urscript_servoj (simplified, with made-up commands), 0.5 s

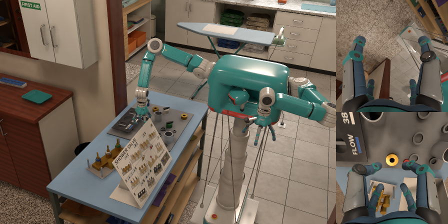R joints -20 111 -28 110 98 -38 -39, 228 -585 140, 1 -1 -100, 68 74 0, 59, tips 0 -36 123, 36 0 123, 0 36 123, -36 0 123. L joints 87 49 -59 110 -79 102 -10, 395 140 391, 0 0 -100, 0 -100 0, 126, tips 0 73 123, 73 0 123, 0 -73 123, -73 0 123. Torso joints 565. Base. Camera 1732 221 1348, -77 -32 -55, -40 92 2
right: servoj([-0.3471, 1.9447, -0.4914, 1.9259, 1.7080, -0.6660, -0.6735])
right: rq_move(136)
right: set_thumb([0.000, -0.036, 0.123])
right: set_index([0.036, 0.000, 0.123])
right: set_middle([0.000, 0.036, 0.123])
right: set_ring([-0.036, 0.000, 0.123])
left: servoj([1.5184, 0.8495, -1.0327, 1.9117, -1.3788, 1.7724, -0.1685])
left: rq_move(0)
left: set_thumb([0.000, 0.073, 0.123])
left: set_index([0.073, 0.000, 0.123])
left: set_middle([0.000, -0.073, 0.123])
left: set_ring([-0.073, 0.000, 0.123])
set_torso([0.565])
set_base([0.000, 0.000, 0.0000])

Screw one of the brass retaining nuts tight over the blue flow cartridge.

right: servoj([-0.2528, 1.6280, -0.5231, 1.8007, 1.4252, -0.8048, -0.6203])
right: rq_move(135)
left: servoj([1.5173, 0.8506, -1.0326, 1.9107, -1.3793, 1.7720, -0.1709])
set_base([0.000, 0.000, -0.0004])
